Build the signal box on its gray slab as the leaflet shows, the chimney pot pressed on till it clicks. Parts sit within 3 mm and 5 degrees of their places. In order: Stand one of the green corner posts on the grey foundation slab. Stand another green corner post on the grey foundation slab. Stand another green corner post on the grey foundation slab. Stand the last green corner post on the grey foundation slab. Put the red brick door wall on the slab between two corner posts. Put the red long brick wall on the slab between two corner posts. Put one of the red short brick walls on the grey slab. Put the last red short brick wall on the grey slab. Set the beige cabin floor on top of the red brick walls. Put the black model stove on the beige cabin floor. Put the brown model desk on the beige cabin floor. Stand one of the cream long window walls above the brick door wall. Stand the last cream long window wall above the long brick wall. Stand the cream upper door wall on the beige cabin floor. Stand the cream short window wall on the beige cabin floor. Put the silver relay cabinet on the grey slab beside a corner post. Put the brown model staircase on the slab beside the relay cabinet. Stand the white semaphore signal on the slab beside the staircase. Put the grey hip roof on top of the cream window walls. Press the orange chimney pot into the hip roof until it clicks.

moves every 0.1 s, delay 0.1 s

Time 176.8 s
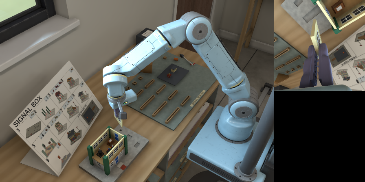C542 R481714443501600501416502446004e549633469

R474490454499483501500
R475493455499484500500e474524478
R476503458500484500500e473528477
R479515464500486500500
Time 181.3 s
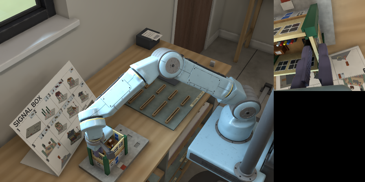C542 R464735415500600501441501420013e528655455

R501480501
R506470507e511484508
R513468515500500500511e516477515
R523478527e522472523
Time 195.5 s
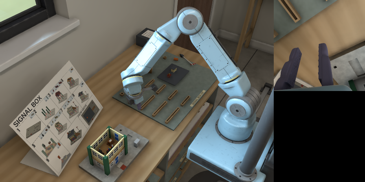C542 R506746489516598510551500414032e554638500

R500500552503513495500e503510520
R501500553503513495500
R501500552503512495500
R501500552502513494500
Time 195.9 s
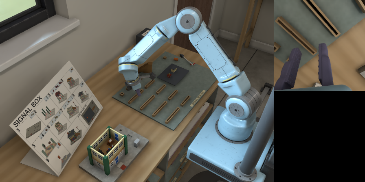C542 R507745515527596509531501405032e555644510

R501500551502513494500
R501500552502513494500
R501500552501513494500
R501500552501513494500
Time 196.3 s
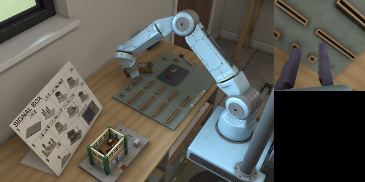C542 R507745535536593506514500401032e554649515

R501500552501513494500
R501500551500513494500e492532520
R501500551500513494500e491537520
R501500546500512495500
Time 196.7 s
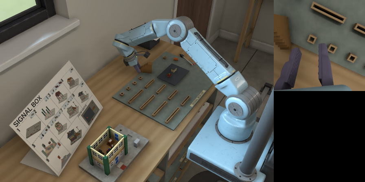C542 R508745561545589496492500400032e549666526

R500501539500510496500
R502504530500507496500
R504510519500505497500
R504510509
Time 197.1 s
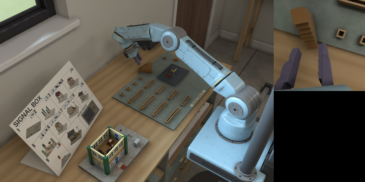C542 R509747574549586490479500402032e545681530

R502505504
R501501501500500500500
hold
R500500500
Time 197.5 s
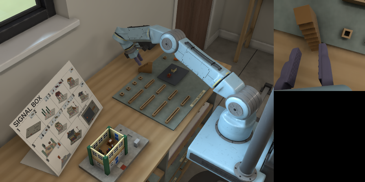C542 R509748575549586490479500402032e545682531

hold
hold
R503506499
R506512499
R509516499
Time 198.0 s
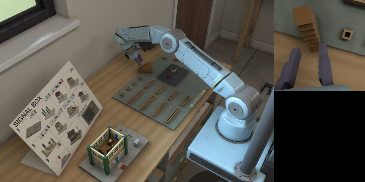C542 R510750575550586490479501402032e545682531

R510517498
R509516498
R507513499
R504507500
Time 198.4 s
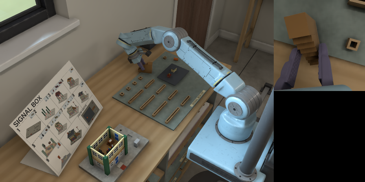C542 R514757574550586490479500402032e548681533

R502502502
hold
hold
hold
R500500500500500500483
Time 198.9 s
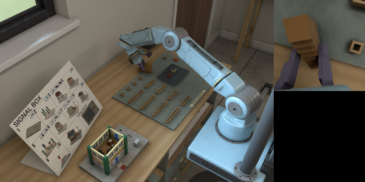C542 R515758574549586490479501402032e548681534

hold
hold
hold
hold
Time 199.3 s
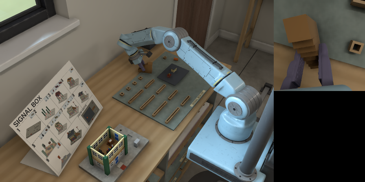C542 R515758574549586490479501402023e548681534

hold
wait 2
R500491499
R499482495500502500500
R496479480500509500500
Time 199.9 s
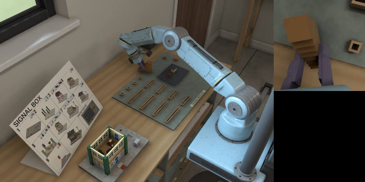C542 R515754573549586489478501403023e549678533

R493483464500516500500
R491488453500521500500
R491495449500523500500e505479492
R489499447499524500500e506481493
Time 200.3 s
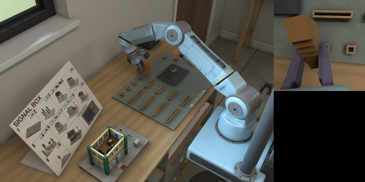C542 R512749558545587478455501411023e550670529

R489499446499525500500e505481491
R489498446500525500500e504480489
R489498447500524500500
R489498448499524500500
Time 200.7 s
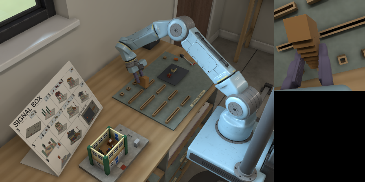C542 R506749532533587462423502437023e552660524

R488499447499525500500
R488499448500524501500
R488498447500524501500
R488498448500525500500
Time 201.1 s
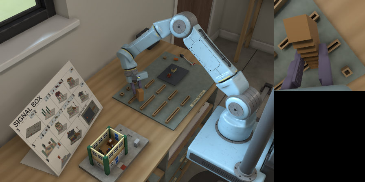C542 R502748512519587454407501464023e552653518

R488499448500525500500
R488499449499524500500
R488498449499524501500
R488498448500525501500
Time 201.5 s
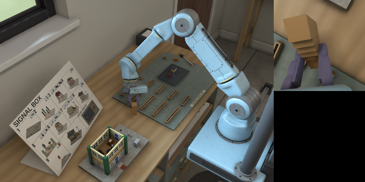C542 R496748489501587450400501501023e552646509

R489498449500524500500
R488499450500524500500
R488500451500524501500
R489504452500523501500
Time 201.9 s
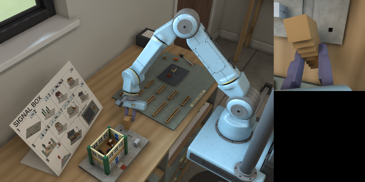C542 R490748465480587454409501541023e550639494

R491509458500520500500
R494515473500513500500
R497516488500506501500
R499510497
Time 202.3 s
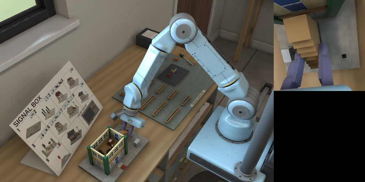C542 R488753453471587460419500559023e545641490

hold
R500500500
hold
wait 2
R500502500
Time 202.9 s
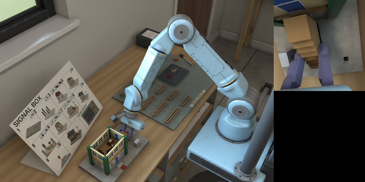C542 R488754452471587460419500559023e545642491

R500504500
R499505500
R499505500
R500505500
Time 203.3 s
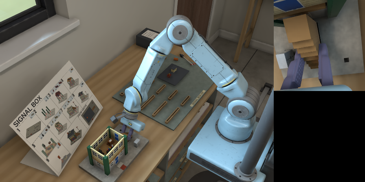C542 R487756452471587460419500559023e543644492

R500505500
R500504500499500499500
hold
R500501500500500500500
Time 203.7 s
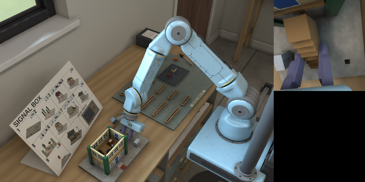C542 R487757453472587459419501559023e542645492

hold
hold
R500501500500500500510
R500501500500500500509
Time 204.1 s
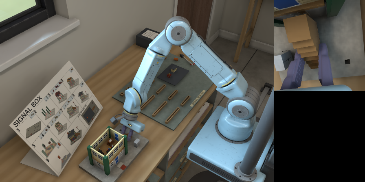C542 R487757453471587459419501559023e543645493

hold
hold
hold
R499499501
hold
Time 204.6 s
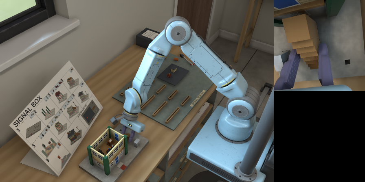C542 R487758453471587459419501559032e542645493

hold
hold
R502492503
R506484508
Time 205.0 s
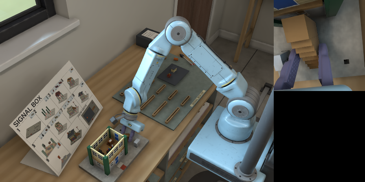C542 R487757453471587459419501559032e542645493

R510475515501499500500e521478496
R514472521503498498481e526474491
R523480531506495496500e524476490
R530491539508491495500e520482492
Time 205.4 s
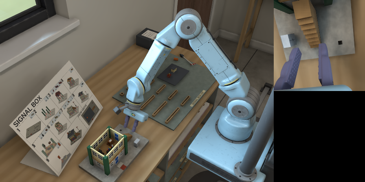C542 R494746462475589462417500556024e553634489

R532497544510490495500e516487495
R533500546511490494500e515489497
R533500546512490495500
R533501546512490495500
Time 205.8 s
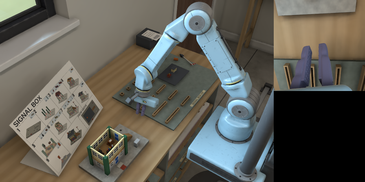C542 R507745479486595472410500545013e559630488

R534500546512490495500
R533501546512489496500
R532500546512489497500
R532500546512490497500
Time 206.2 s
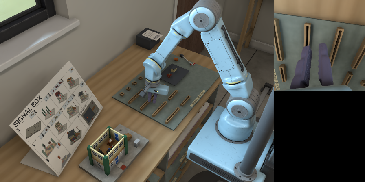C542 R522745499495599487404499529013e564626488

R533500546512490497500
R532500546512490498500
R532499546512490499500
R532499547513490499500
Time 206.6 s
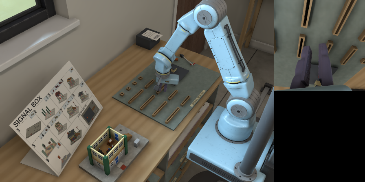C542 R538744521498600506401498513013e571624490

R532499547513490499500
R531499546513490500500
R532499546512490501500
R532499547512490501500
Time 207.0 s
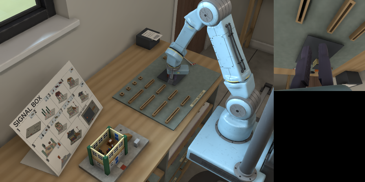C542 R552744540496597524400497497013e575624494

R531499547512490501500
R530499545512490502500
R531498546512491503500
R531498546512491503500
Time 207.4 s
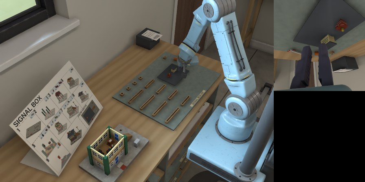C542 R566743560489591539402496482013e582625504

R530499545512490504500e518508527
R529501546512490504500e520511530
R526506546511491504500e521515534
R523513546510492505500e518521538
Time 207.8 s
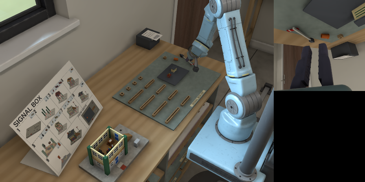C542 R578744580478583552406496467013e591629516

R515522543508493504500e510528541
R506528536506495503500
R500527525
R497521515
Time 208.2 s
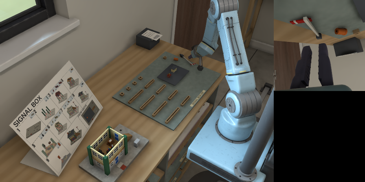C542 R583754595471577557409495460013e594641532

R497511506
hold
hold
hold
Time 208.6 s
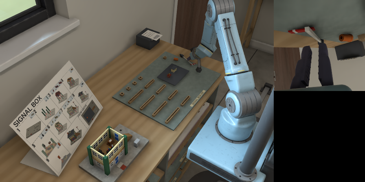C542 R582757597471577557409495460013e593644534

hold
R498505504
R496509507
R495511508
R496509507501500501500
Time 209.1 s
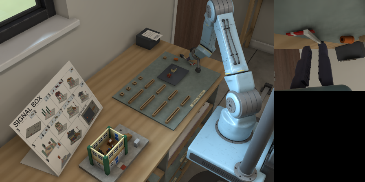C542 R581759599471577557409495460013e592647537

R499505505
R502502502500500500500
hold
hold
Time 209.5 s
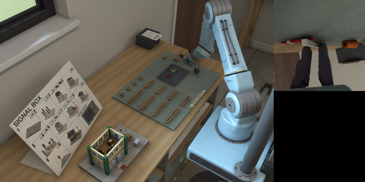C542 R581761601470576557409495459013e592649538

R500501500500500500487
R500500500
hold
hold
